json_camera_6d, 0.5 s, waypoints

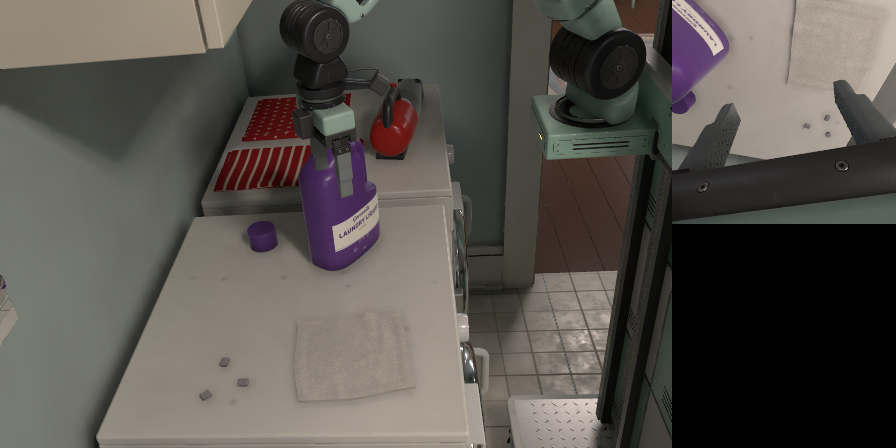R -5 -75 1030, 11 83 55, 39 47 -79, 86. Camera 779, -11 -83 -55
{"arm": {"position": [-0.005, -0.075, 1.030], "rotation": [0.915, -0.300, 0.271, 0.389, 0.471, -0.791], "gripper": 0.086}}

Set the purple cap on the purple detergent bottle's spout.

{"arm": {"position": [-0.134, -0.058, 1.171], "rotation": [0.759, -0.423, 0.495, 0.643, 0.367, -0.672], "gripper": 0.086}}
